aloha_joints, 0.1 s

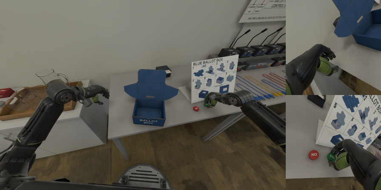R joints 32 63 -33 94 52 -56 25, 536 -416 56, 5 0 -100, 100 -5 5, 28, tips 15 26 124, 21 68 125, 4 71 125, -12 66 122, -28 68 109. L joints 17 48 -5 126 54 -77 9, 455 254 148, 17 -7 -98, -89 42 -19, 31, tips 15 -24 124, 21 -70 125, 4 -71 125, -13 -71 122, -28 -73 109. Torso joints 363. Base. Head 3 46. Camera 102 4 572, 69 4 -72, 6 -100 0
[0.302, 0.842, -0.086, 2.196, 0.945, -1.346, 0.152, 0.33, 0.015, -0.024, 0.124, 0.021, -0.070, 0.125, 0.004, -0.071, 0.125, -0.013, -0.071, 0.122, -0.028, -0.073, 0.109, 0.550, 1.094, -0.568, 1.633, 0.899, -0.980, 0.439, 0.29, 0.015, 0.026, 0.124, 0.021, 0.068, 0.125, 0.004, 0.071, 0.125, -0.012, 0.066, 0.122, -0.028, 0.068, 0.109, 0.363, 0.000, 0.000, 0.000, 0.060, 0.804]

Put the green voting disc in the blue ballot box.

[0.302, 0.842, -0.086, 2.196, 0.945, -1.346, 0.152, 0.32, 0.015, -0.025, 0.124, 0.021, -0.070, 0.125, 0.004, -0.070, 0.125, -0.013, -0.071, 0.122, -0.027, -0.073, 0.109, 0.584, 1.126, -0.558, 1.719, 0.979, -1.035, 0.381, 0.13, 0.016, 0.034, 0.122, 0.020, 0.064, 0.124, 0.004, 0.066, 0.124, -0.012, 0.064, 0.122, -0.028, 0.066, 0.109, 0.363, 0.000, 0.000, 0.000, 0.060, 0.804]
